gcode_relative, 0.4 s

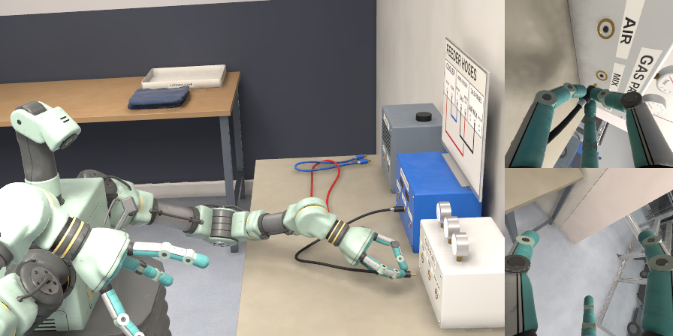R 325 -352 350, 78 7 -62, 27 -93 23, 142, tips 0 -82 147, 71 41 147, -71 41 147. L 745 179 67, 83 -31 -47, 56 45 70, 10, tips 0 11 144, 14 -5 145, -13 -5 145. Base. Camera 517 -1215 880, -6 93 -36, 100 4 -6

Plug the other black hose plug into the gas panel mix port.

T2 G91 G1 X5.3 Y-1.2 Z-0.2 A-0.1 B0.2 C1.5 S0.0
T2 M100 (thumb) 0.0 -4.9 -2.6
T2 M100 (index) -6.9 3.7 -4.5
T2 M100 (middle) 6.1 4.0 -4.6
